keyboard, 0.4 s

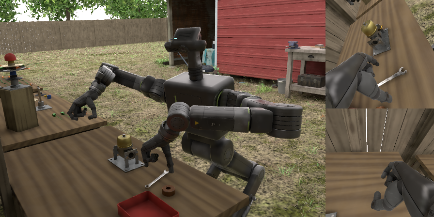R -348 380 1164, 8 88 -46, -98 0 -18, 24, tips 17 20 106, 16 74 107, 6 43 74, -10 40 66, -21 40 59. L -35 468 906, 4 100 -1, 84 -3 -54, 60, tips 15 5 125, 15 -96 125, 7 -43 74, -10 -40 66, -21 -39 60. Base. Camera 1378, -1 28 96, 100 4 0

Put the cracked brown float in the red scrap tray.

R> d1 L> d11 r5 s25 i7 q32 j4 x17 thumb 0 -4 0 index 0 7 0
